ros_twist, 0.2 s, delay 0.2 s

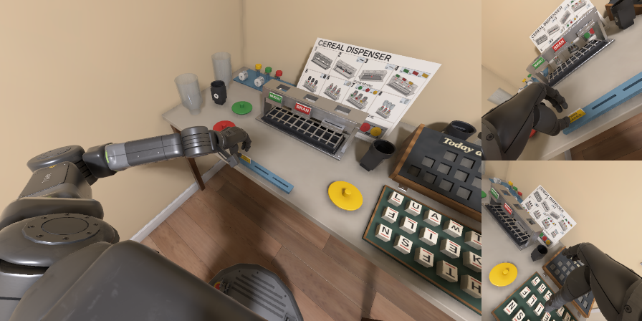R 433 -258 305, 17 2 -98, 98 8 18, 96, tips 15 -12 123, 21 106 124, 4 106 125, -13 107 122, -28 104 102. L 476 227 63, 26 -7 -96, -93 25 -26, 15, tips 15 -32 124, 23 -62 125, 6 -62 125, -10 -40 66, -21 -39 60. Base. Head 26 48. Camera 103 34 545, 54 29 -79, 43 -90 -4

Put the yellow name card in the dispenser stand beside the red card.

right_twist: {linear: {x: 0.003, y: -0.001, z: -0.004}, angular: {x: 0.00, y: 0.00, z: 0.00}}
right_gripper: {position: 0.096}
right_thumb: {thumb_x: 0.000, thumb_y: 0.000, thumb_z: 0.000}
right_index: {index_x: 0.000, index_y: 0.000, index_z: 0.000}
right_middle: {middle_x: 0.000, middle_y: 0.000, middle_z: 0.000}
right_ring: {ring_x: 0.000, ring_y: 0.000, ring_z: 0.000}
right_little: {little_x: 0.000, little_y: 0.000, little_z: 0.000}
left_twist: {linear: {x: 0.005, y: 0.006, z: -0.004}, angular: {x: 0.00, y: 0.00, z: 0.00}}
left_gripper: {position: 0.015}
left_thumb: {thumb_x: 0.000, thumb_y: 0.000, thumb_z: 0.000}
left_index: {index_x: 0.000, index_y: 0.000, index_z: 0.000}
left_middle: {middle_x: 0.000, middle_y: 0.000, middle_z: 0.000}
left_ring: {ring_x: 0.000, ring_y: 0.000, ring_z: 0.000}
left_little: {little_x: 0.000, little_y: 0.000, little_z: 0.000}
cmd_vel: {linear: {x: 0.000, y: 0.000}, angular: {z: 0.00}}
head: {pan: 0.00, tilt: 0.00}
